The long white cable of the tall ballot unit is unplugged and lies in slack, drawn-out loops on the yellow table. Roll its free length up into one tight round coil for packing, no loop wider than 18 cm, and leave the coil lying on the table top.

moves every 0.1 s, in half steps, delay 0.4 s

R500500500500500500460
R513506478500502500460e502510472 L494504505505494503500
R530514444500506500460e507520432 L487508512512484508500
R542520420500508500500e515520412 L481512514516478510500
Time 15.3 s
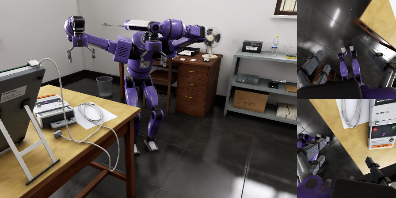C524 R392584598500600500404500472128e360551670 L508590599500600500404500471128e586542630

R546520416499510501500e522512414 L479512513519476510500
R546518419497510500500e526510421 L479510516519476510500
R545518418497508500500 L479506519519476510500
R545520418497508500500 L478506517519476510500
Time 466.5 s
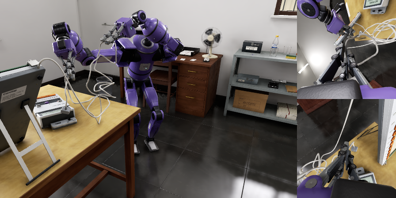C524 R409573493528574439404519479000e398576599 L450539528440541431527591531004e543562611

R485518488502502506500 L478522474493494505500
R487522488502502506500 L478524476495494504500
R487524488502502506500 L479524478495494504500
R488528491502502506500 L479526482495496504500
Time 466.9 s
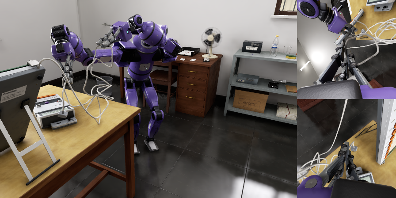C524 R406578490524576440403516481000e400575598 L445543523441537428523593529004e539564610

R490530495502500506500 L480530486497496503500
R490532497 L481534490
R491534499503502503500 L481534490498498501500
R491534499 L482534492498498501500
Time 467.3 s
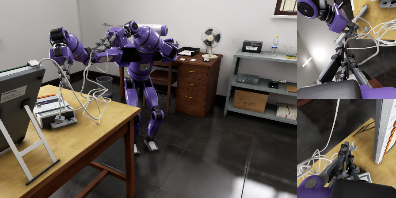C524 R403583487520578441402512482000e402575596 L440548517443532424519595526004e534568610

R493534498501500504500 L483536494498498501500
R491536499501500504500 L482536492498498501500
R493534498503500503500 L480536492498498501500
R491534499 L482536492498498501500
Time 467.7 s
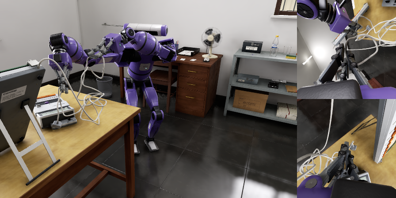C524 R401590486518580443402509483000e402578596 L436556514445530423517595525004e530572610

R492534501501502504500 L484536491499496503500
R493536498501502504500 L480536492
R493532498 L483532494
R496520500503500501500 L490520495
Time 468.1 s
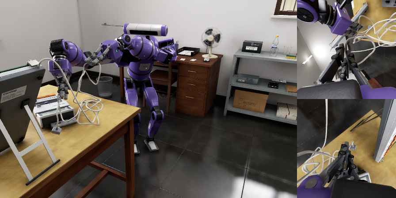C524 R399597486516582444402507483000e401581597 L431563512445529421517596524004e527576610

L497506499
hold
L503500501500498500500
L500500500
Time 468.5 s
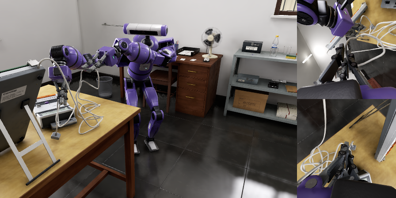C524 R398605486514582445401506484000e400585597 L428571510447528420515596524003e523580610

hold
hold
hold
hold
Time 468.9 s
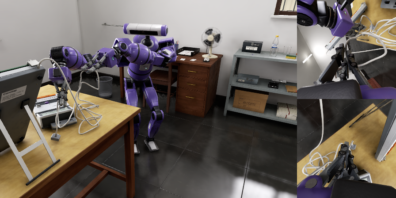C524 R397606486513583446401505484000e400585597 L427572510447528420515596523003e522581610

hold
hold
hold
hold
